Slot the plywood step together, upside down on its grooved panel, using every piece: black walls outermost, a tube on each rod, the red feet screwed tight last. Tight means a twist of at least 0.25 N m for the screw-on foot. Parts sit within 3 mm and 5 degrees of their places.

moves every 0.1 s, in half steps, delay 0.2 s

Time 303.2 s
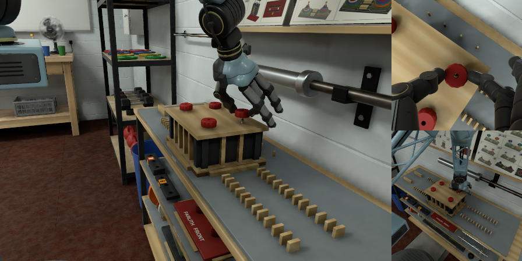C520 R533556449528589537580500440036t500468675i530595676m500528677r470599675e463394387

hold
R497504503497500501500
R499508504
R499512504497500501500
R497512501
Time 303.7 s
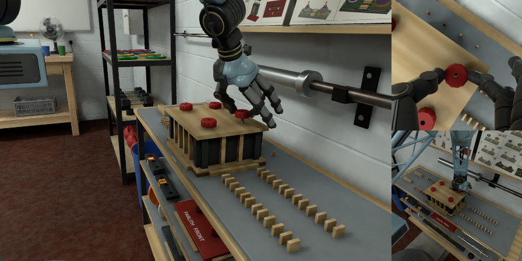C520 R534557449527589536580500440036t500468675i530595676m500528677r470599675e463394388

R496514501
R496514501
R496508501
hold
hold
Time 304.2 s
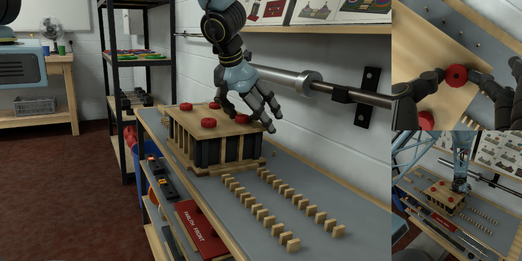C520 R534560449527589536580500440036t500468675i530595676m500528677r470599675e466396388

hold
Rt500510497m500485496
Rt500501500m500499500
Rt500499500m500501500
hold
Rt500499500
Rt500499500m500500499
Rt500495500i500502499m500504500r500502499
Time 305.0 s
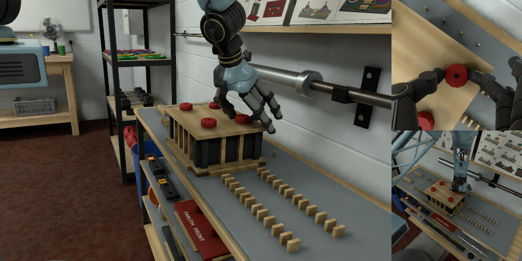C520 R534561449527589536580500440041t500467675i530595676m500530677r470599675e466396388

Rt500492500i500515492m500507500r500513492
Rt500493500i500520489m500508501r500519488
Rt500497501i500520488m500504501r500518488
Ri500515489r500512491
R497496501i500510492r500507494
R497484501i500507494r500505496
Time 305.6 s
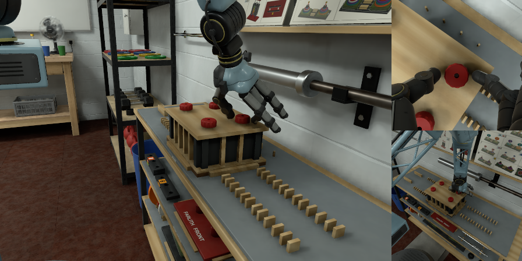C520 R534561449527589536580500440055t500460675i530614666m500538678r470616664e466396388

R497466503r500504496
R497450503
R495446502
R497458501
R497478501
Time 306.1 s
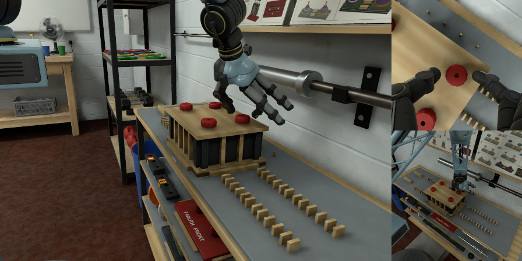C520 R534557449527589536580500440054t500460676i530624658m500538678r470623658e462392391

hold
hold
hold
hold
hold
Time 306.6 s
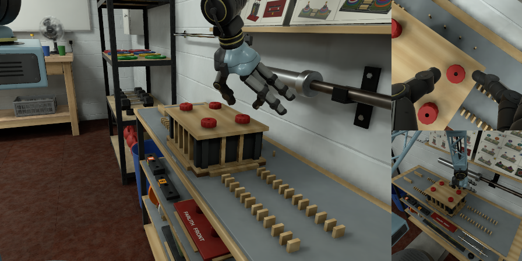C520 R534550449527589536580500440054t500460676i530624657m500538678r470624657e458387394

R494496504
hold
hold
R497498501
hold
hold
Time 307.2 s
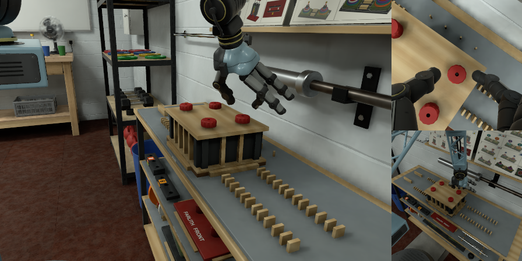C520 R533550450527589536580500440054t500460676i530624657m500538678r470624657e457387395

Rt500493502i500496503m500508502r500496504
Rt500475505i500485511m500523504r500485511
Rt500458503i500476516m500542502r500473518
Rt500456498i500472516m500542498r500474516
Rt500468495i500479511m500527497r500480511
Rm500515496r500489505
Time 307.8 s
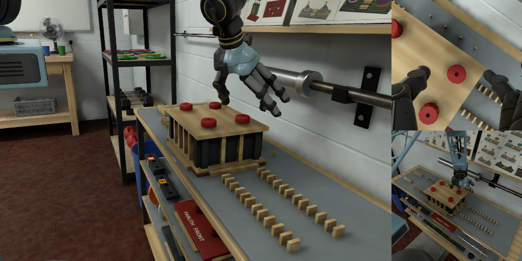C520 R533550449527589536580500440113t500432681i530607670m500568682r470606671e457387395

Rt500491497m500507498
Rt500496499
R497498501500498500500t500500499i500497500m500499500r500498500
R494496500498484499500t500505500i500494500m500494500r500495500
R492494499497466501500t500508500i500492500m500490500r500492500
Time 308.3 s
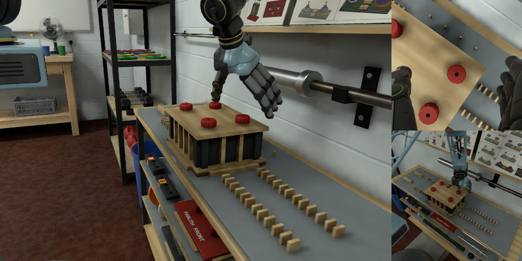C520 R533550449527590536580500440152t500407676i530591678m500590678r470591678e457387395

R489492496495442502500t500509499i500491500m500490500r500490500
R488492493492424504500t500510499i500490500m500490500r500490500
R487492495490410503500t500509500i500489500m500490500r500489500
R486490497489406500500t500507500i500489500m500489500r500489500
R488490498489404500500t500506500i500489500m500489500r500489500
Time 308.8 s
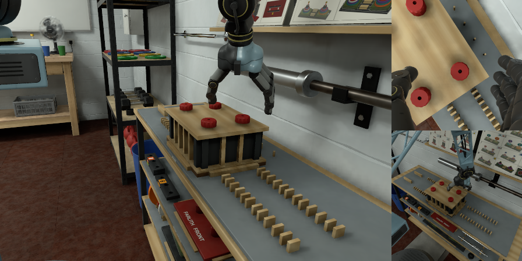C520 R531549448508591540598499482132t500420676i530577678m500576678r470577678e458388396

R489490500488404498500t500507500i500489500m500489500r500489500
R491494501489402496500t500507500i500489500m500489500r500489500
R490494503489402494500t500508500i500489500m500489500r500489500
R492496504492404493500t500509499i500489500m500489500r500489500
R493496506492404493500t500510499i500488500m500488500r500488500
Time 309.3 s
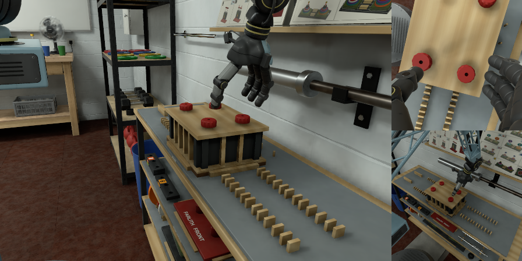C520 R528547447481595526578499563106t500430677i530560678m500559678r470560678e464392401

R495496507495402492500t500510500i500488500m500488500r500488500
R495496507495402490500t500510500i500488500m500488500r500488500
R496498505498404489500t500511500i500490500m500495500r500490500
R498500506500404487500t500510500i500495500m500495500r500495500
R500502506502404488500t500510500i500496500m500496500r500496500
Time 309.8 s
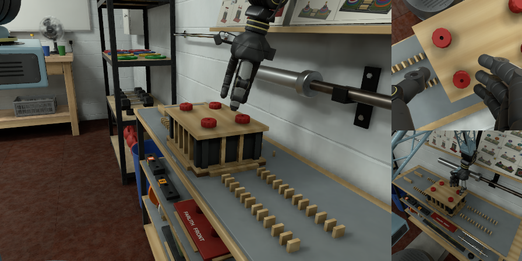C520 R528547447476597504511499599079t500441676i530544678m500544678r470545678e468395406

R501502504503404491500t500511500i500498500
R501504503505404491500t500502500i500499500m500499500r500499500
R503506503507404492500t500505499i500496499m500496499r500496499e525530456
R505508504507404492500t500501500i500499500m500499500r500499500
R507508505509406493500t500505500
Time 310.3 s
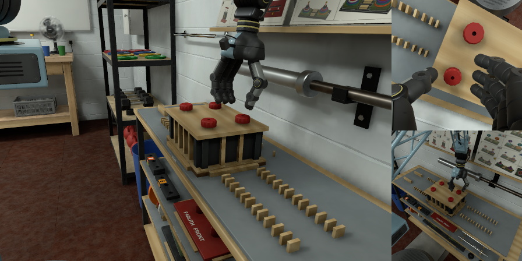C520 R529549448490599491426498567061t500454676i530538678m500538678r470538678e468395405

R508510507510406495500t500501500
R511512506511406498500t500509498i500496499m500496499r500496499
R511516506510408502500t500501500i500501500m500501500r500501500e542568420
R511516506510414502500t500502500m500501500r500501500e544574420
R508514507508432501500e539570433
